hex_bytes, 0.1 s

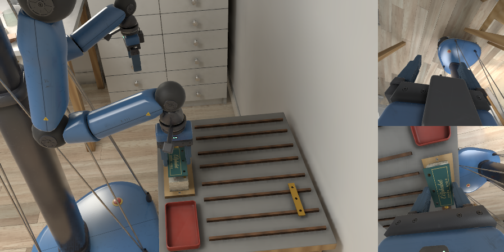R -76 796 761, 0 100 0, -100 0 -8, 54. L -249 789 1281, 0 100 0, 29 0 -96, 94. Base. Camera 880, -3 66 75, 100 5 0

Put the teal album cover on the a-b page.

80480680180080080075E800800800800800800000800800800
